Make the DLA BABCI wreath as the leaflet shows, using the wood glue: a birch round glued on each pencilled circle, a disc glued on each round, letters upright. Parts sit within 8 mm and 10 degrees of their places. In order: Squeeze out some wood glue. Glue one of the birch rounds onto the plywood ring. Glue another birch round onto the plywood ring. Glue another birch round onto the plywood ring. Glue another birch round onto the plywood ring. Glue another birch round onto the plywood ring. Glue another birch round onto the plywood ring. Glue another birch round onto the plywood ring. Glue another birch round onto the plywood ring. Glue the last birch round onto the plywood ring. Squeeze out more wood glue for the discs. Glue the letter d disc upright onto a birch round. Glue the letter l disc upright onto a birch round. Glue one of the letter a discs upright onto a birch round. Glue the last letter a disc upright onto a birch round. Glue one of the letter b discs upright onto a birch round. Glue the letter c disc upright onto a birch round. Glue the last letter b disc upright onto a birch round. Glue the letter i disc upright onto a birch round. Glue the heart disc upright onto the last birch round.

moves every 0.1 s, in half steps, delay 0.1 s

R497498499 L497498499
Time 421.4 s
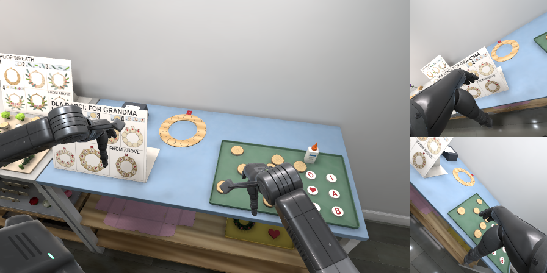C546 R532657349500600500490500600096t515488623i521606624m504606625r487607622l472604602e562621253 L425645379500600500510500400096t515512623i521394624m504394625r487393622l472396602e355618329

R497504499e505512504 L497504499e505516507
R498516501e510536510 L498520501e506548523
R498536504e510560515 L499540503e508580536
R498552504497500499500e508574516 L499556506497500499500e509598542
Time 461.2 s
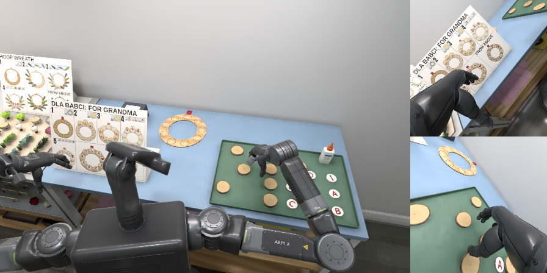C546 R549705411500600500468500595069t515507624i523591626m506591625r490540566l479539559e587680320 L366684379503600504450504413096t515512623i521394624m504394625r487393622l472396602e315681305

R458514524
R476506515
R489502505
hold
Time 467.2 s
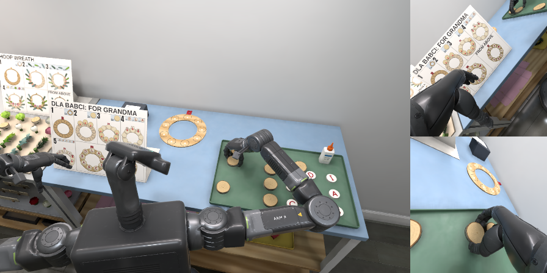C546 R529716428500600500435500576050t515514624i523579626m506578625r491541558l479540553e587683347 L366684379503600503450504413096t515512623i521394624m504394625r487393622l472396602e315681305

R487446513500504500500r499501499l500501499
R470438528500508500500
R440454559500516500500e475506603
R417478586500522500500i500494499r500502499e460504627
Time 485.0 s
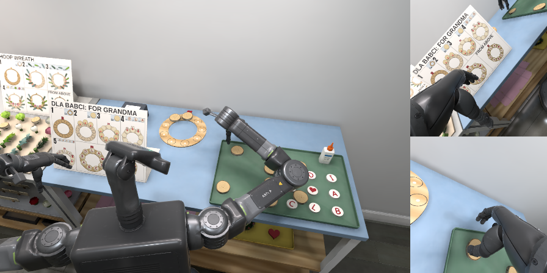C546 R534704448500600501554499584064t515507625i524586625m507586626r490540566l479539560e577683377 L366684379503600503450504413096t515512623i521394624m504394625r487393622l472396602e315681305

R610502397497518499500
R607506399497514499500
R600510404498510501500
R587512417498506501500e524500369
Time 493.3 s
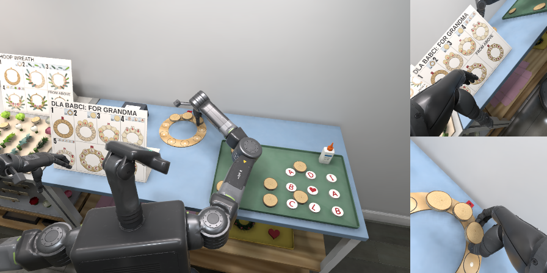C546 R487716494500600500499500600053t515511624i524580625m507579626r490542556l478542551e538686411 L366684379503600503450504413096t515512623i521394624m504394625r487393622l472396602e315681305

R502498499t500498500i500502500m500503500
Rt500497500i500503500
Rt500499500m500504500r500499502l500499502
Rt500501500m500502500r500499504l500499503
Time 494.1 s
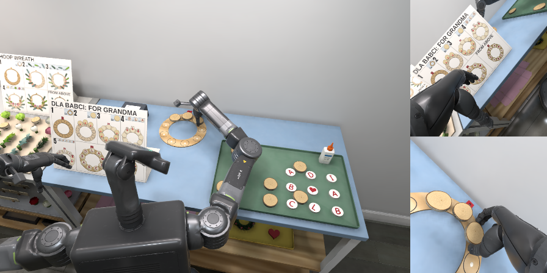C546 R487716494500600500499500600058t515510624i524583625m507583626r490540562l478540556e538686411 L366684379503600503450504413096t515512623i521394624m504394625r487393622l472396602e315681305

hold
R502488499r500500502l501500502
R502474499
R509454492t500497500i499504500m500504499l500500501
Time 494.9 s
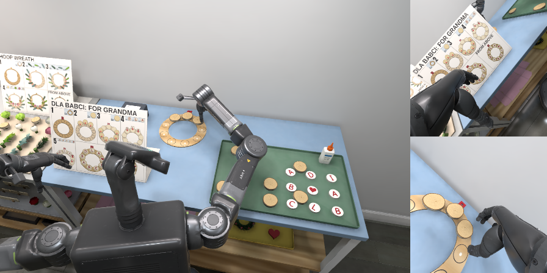C546 R494705490501600500500500600064t515508624i523587625m507587625r490540566l478539559e542681409 L366685379503600503450504413096t515512623i521394624m504394625r487393622l472396602e315681305

R628498414498508501500e608512420
R630498413498508501500e603510409
R629500412498506501500e595510400
R629500412498506501500e586508393
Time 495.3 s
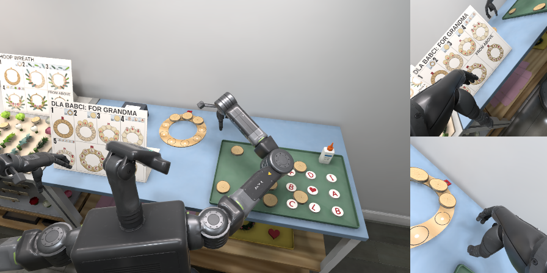C546 R519704474500600501505499600065t515507624i523587625m507587625r490540566l479539560e563683394 L366684379503600503450504413096t515512623i521394624m504394625r487393622l472396602e315681305

R629498412498506501500e576504388
R629500412498508501500
R629498412500508500500
R629498412499506498500
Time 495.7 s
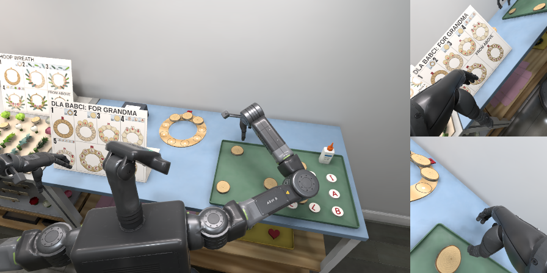C546 R544704458499600500510500599065t515507624i523587625m507587625r490540566l479539560e579684373 L366684379503600503450504413096t515512623i521394624m504394625r487393622l472396602e315681305

R627496413499506498500
R628498414497506499500
R627502413498506501500e516494383
R624504415500506500500e507496391
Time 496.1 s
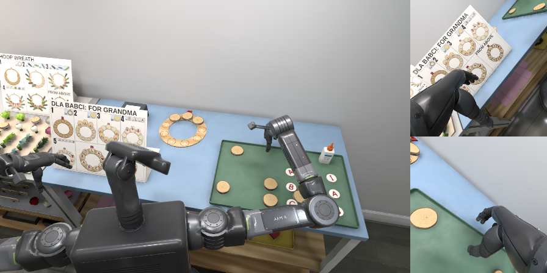C546 R569705441500600500514500599065t515507624i523587625m507587625r490540566l479539560e587683349 L366684379503600503450504413096t515512623i521394624m504394625r487393622l472396602e315681305

R618510418e501502400
R603512428
R587512440
R565510457
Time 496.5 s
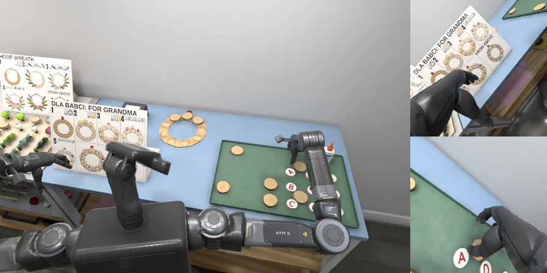C546 R591707426500600500516500599065t515507624i523587625m507587625r490540566l479539560e588682330 L366684379503600504450504413096t515512623i521394624m504394625r487393622l472396602e315681305

R545508469
R524504482
hold
hold
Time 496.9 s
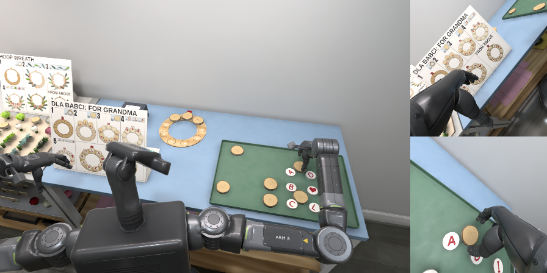C546 R600708421500600500516500599065t515507624i523587625m507587625r490540566l479539560e587682323 L366684379503600503450504413096t515512623i521394624m504394625r487393622l472396602e315681305

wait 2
R500498500
R500506500
R500518500
R499526498
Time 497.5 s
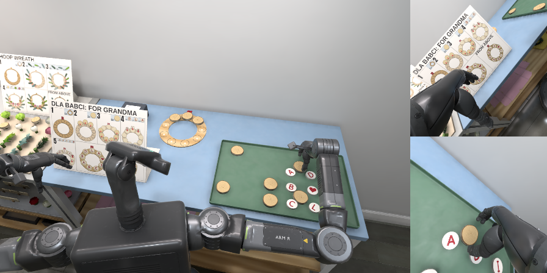C546 R600709421500600500516500599065t515507624i523587625m507587625r490540566l479539560e587682323 L366684379503600503450504413096t515512623i521394624m504394625r487393622l472396602e315681305

R499528498
R499524498
R500518500
R500512500t500505500i500495500m500495500
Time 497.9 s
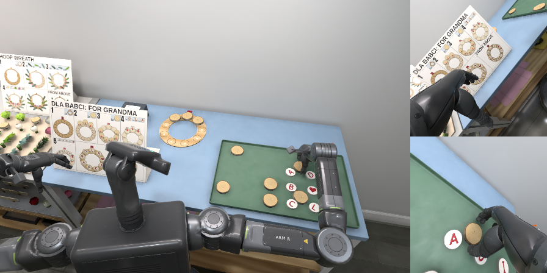C546 R600714421500600500516500599065t515507624i523587625m507587625r490540566l479539560e587682322 L366684379503600503450504413096t515512623i521394624m504394625r487393622l472396602e315681305

hold
Rt500505500i500495500m500495500
Rt500504500i500495500m500495500
Rt500504500i500495500m500495500
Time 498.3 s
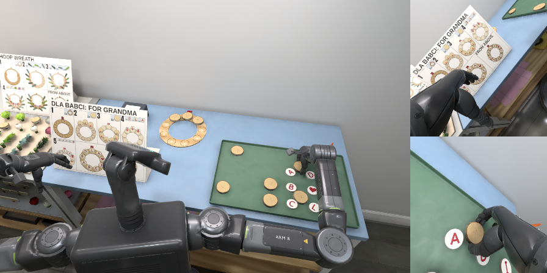C546 R600716421500600500516500599056t515512624i523582625m507582625r490540566l479539560e587682321 L366684379503600503450504413096t515512623i521394624m504394625r487393622l472396602e315681305

Rt500499500i501500500m500495500
Ri500501500m500499500
Rt500505500i500498500l500500499
Rt500511499i500495499m499498499r500500497l500500498
Rt500513499i500494499m499496499l500500497
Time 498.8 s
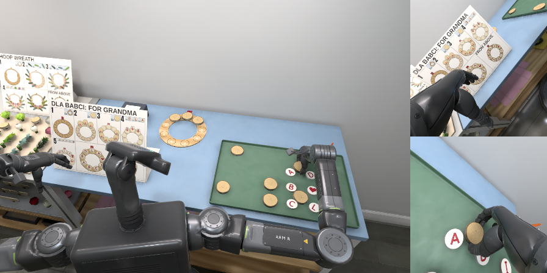C546 R600716421500600500516500599052t515513625i524580626m507579625r490540566l479539559e587682321 L366684379503600503450504413096t515512623i521394624m504394625r487393622l472396602e315681305

Rm500495499r500500497
Rt501512499i499493500m500494499r500500497l501500498
Rr500500497l501501498
Rr500500497l500500498
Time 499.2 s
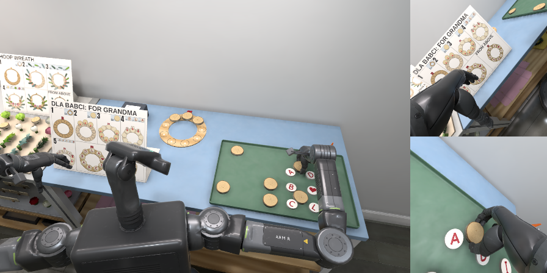C546 R600716421500600500516500599050t515514624i524579625m506578625r491540562l479539557e587682321 L366684379503600503450504413096t515512623i521394624m504394625r487393622l472396602e315681305

Rr500500497l500500498
hold
Rr499501498l500501498
R497498499
R496498500
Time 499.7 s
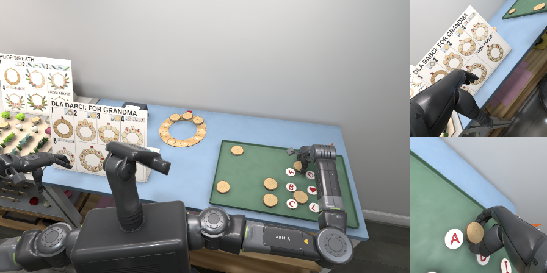C546 R600716421500600500516500599050t515514625i524579626m506578625r490540558l479540553e587682321 L366684379503600503450504413096t515512623i521394624m504394625r487393622l472396602e315681305

Rr500501498l500501498
hold
hold
R497482499r500502499
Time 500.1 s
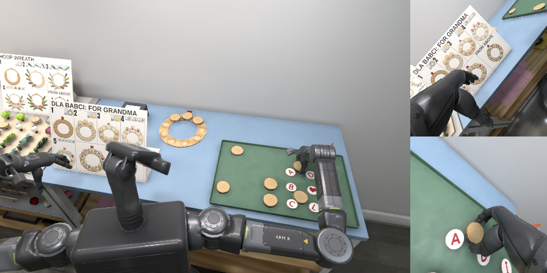C546 R600716421500600500516500599050t515514625i524579626m506578625r490541556l478542551e587682321 L366684379503600503450504413096t515512623i521394624m504394625r487393622l472396602e315681305

R496464500
R479444508500498500500
R453440520500496500500e505506535
R413456538500490500500
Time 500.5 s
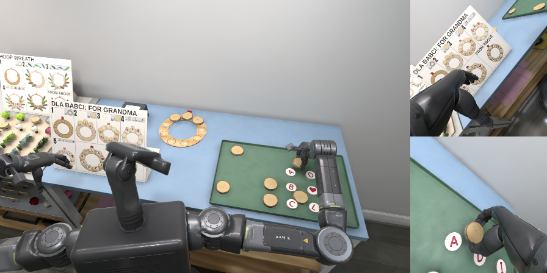C546 R597709422500600500516500599050t515514625i524579626m506578625r490543556l478542551e587682323 L366684379502600504450504413096t515512623i521394624m504394625r487393622l472396602e315681305

R382478553500486500500
R363494563500484500500
R358498564500484500500
R357498562500484500500
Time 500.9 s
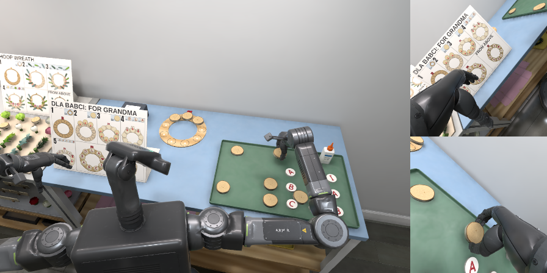C546 R575705432500600500507500600050t515514625i524579626m506578625r490543556l478542551e588682333 L366684379502600503450504413096t515512623i521394624m504394625r487393622l472396602e315681305

R355498563500484500500
R355498563501484502500
R356498565501484502500e475506618
R357498562500484500500e464500620
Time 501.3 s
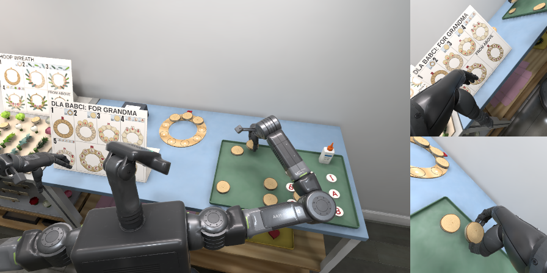C546 R547705444500600500496500600050t515514625i524579626m506578625r490543556l478542551e586683353 L366684379502600503450504413096t515512623i521394624m504394625r487393622l472396602e315681305

R359496561500484500500e452500623
R359498561500482500500e443502619
R357498562501482502500
R360496563501484502500
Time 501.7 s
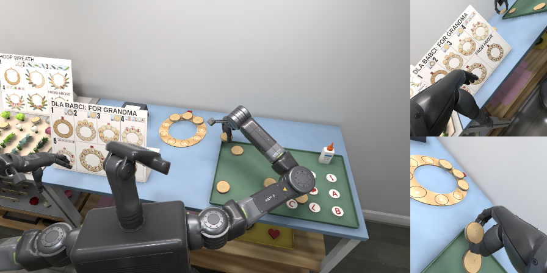C546 R515705458500600500483500599050t515514625i524579626m506578625r490543556l478542551e573684382 L366684379503600503450504413096t515512623i521394624m504394625r487393622l472396602e315681305

R360498560501484502500
R360498560502484499500e404492596
R359498561502484499500e396488590
R359498561503486501500e388488581
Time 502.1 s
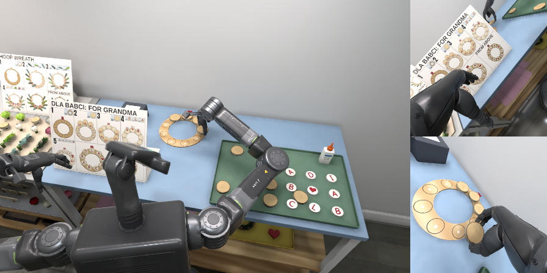C546 R491705468500600499474501597050t515514625i524579626m506578625r490543556l478542551e560683397 L366684379503600503450504413096t515512623i521394624m504394625r487393622l472396602e315681305

R361502562503486501500
R367504558503490501500
R376510555501494502500
R397512546501496502500
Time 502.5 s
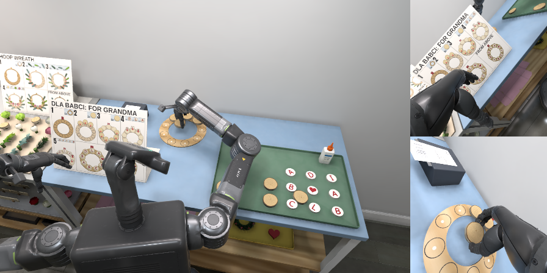C546 R460706481500600499466501594050t515514625i524579626m506578625r490543556l478542551e530681414 L366684379503600503450504413096t515512623i521394624m504394625r487393622l472396602e315681305

R418512538t502512498i499493499
R443508526503500501500
R464504518
R485502510
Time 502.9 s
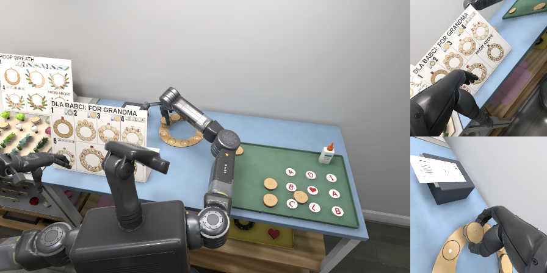C546 R448708486500600499465501594050t516514624i523579626m506578625r490543556l478542551e518681416 L366684379503600503450504413096t515512623i521394624m504394625r487393622l472396602e315681305

hold
hold
hold
hold
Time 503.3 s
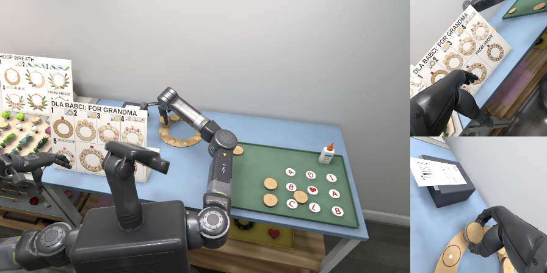C546 R446709487500600500465500594050t516514624i523579625m506577625r490543556l478542551e515681417 L366684379503600503450504413096t515512623i521394624m504394625r487393622l472396602e315681305

hold
R503498498
R505496497
hold
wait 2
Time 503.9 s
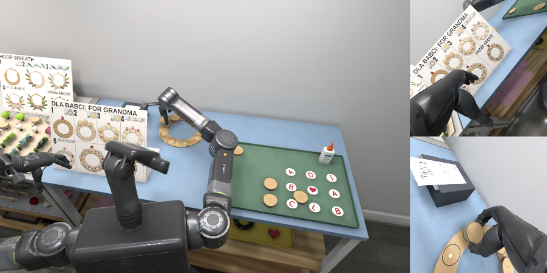C546 R447709487500600500465500594050t516514624i523579625m506577625r490543556l478542551e516681417 L366684379503600503450504413096t515512623i521394624m504394625r487393622l472396602e315681305

R503508498t500512499e503498501
R503520498
R506526498
R504524500
R504520500
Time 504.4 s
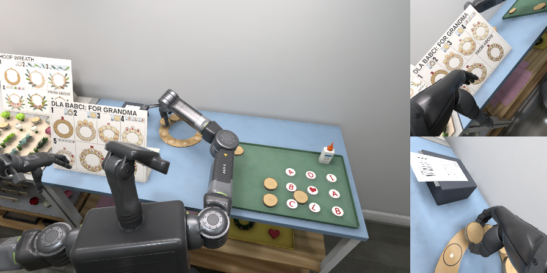C546 R447712487500600500465500594050t515513624i523579625m506577625r490543556l478542551e517682417 L366684379503600503450504413096t515512623i521394624m504394625r487393622l472396602e315681305

R502516499t500509499i499495499m500496499
R502508499t500503500i500498500m500499500
Rt500499500i500501500m500501500
Rt500499500i500501500
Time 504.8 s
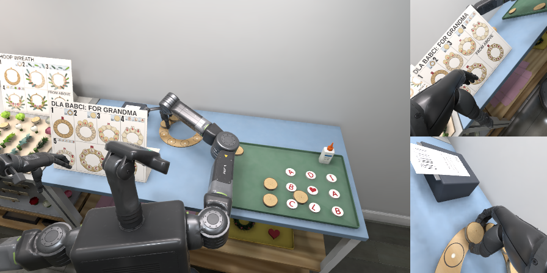C546 R447716487500600500465500594051t515513624i523579625m506578625r490543556l478542551e517684417 L366684379503600503450504413096t515512623i521394624m504394625r487393622l472396602e315681305

Rt500498500i500502500m500502500
Rt500498500i500503500m500503500
Rt500498500
Rt500499500m500502500r500498502l500499502
Rm500502500r500499503l500499503
Rt500501500r500498507l501497504
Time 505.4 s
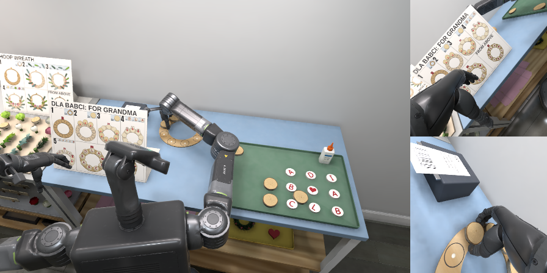C546 R447716487500600500465500594058t515510624i523583625m506582625r490542557l478541552e517684417 L366684379503600503450504413096t515512623i521394624m504394625r487393622l472396602e315681305

Rl501499505
Rr500499503
Rr500500502l500500503
Rr500500502
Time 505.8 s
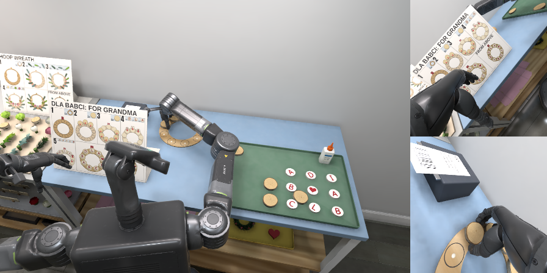C546 R447716487500600500465500594058t515510624i523583625m506583625r490540563l479539557e517684417 L366684379503600503450504413096t515512623i521394624m504394625r487393622l472396602e315681305

R502490496l500500502
R502474496r500500502
R511454491t500497500i500503500m500504500
R524438482
R551442461t500497500i500503500
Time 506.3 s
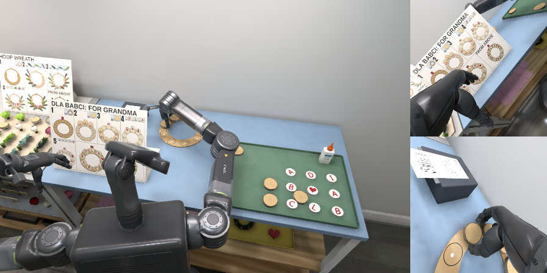C546 R448710486500600500465500594061t515509624i523585625m506585625r490540566l478539559e519681416 L366684379503600503450504413096t515512623i521394624m504394625r487393622l472396602e315681305

R584464435
R610488416e626506460
R621498407e634510446
R622498404e628510433
